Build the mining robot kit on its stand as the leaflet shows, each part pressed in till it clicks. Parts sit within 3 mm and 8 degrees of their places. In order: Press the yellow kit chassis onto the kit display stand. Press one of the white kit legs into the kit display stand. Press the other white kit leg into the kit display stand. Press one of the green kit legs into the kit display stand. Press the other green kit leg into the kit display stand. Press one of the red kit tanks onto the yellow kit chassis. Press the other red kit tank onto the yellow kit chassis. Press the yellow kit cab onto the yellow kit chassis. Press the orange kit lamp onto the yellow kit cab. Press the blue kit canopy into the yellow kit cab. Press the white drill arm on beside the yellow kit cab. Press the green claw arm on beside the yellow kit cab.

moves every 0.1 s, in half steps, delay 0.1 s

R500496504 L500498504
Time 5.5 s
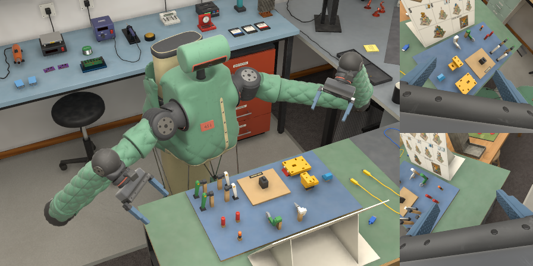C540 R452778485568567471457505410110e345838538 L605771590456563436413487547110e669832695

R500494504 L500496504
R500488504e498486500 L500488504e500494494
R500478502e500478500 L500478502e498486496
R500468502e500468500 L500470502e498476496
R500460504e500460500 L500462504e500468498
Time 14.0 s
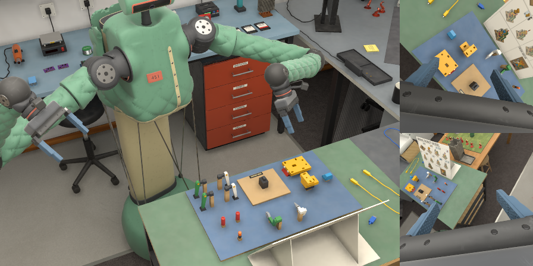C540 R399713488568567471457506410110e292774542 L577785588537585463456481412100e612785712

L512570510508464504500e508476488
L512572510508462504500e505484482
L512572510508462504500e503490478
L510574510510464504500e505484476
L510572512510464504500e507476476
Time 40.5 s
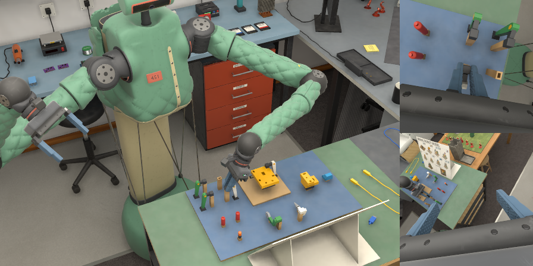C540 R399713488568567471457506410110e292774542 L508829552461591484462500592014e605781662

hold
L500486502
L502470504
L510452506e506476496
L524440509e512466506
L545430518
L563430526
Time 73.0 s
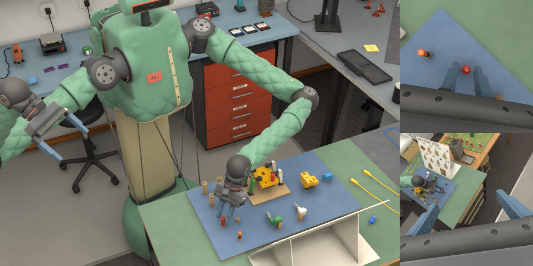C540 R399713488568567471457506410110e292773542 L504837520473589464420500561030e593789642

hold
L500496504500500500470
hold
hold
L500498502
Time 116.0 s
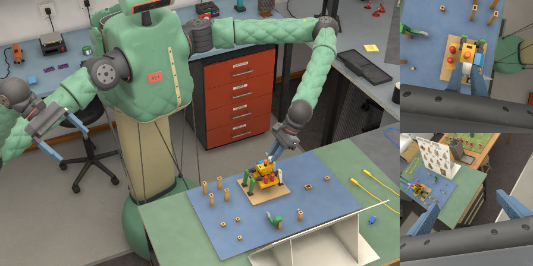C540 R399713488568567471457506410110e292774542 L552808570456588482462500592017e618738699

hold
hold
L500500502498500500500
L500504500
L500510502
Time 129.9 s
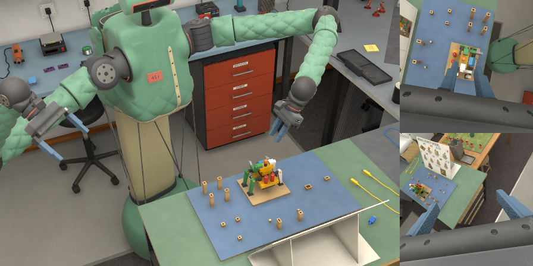C540 R399713488568567471457506410110e292774542 L553781570456588481461500592031e617728701

done
